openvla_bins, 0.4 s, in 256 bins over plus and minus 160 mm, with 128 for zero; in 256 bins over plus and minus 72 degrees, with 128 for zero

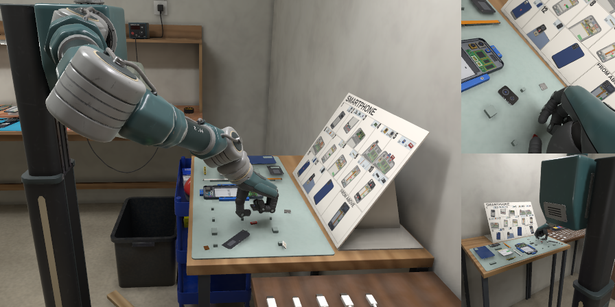R 57 150 887, -6 92 38, 90 -12 42, 10, tips 17 29 106, 18 65 107, 6 43 74, -10 40 66, -21 39 59. Base. Camera 1306, 2 -94 -33

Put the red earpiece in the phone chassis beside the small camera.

127 134 125 128 134 130 28 128 128 128 128 128 128 128 128 128 128 128 128 128 128 128 128 128 128
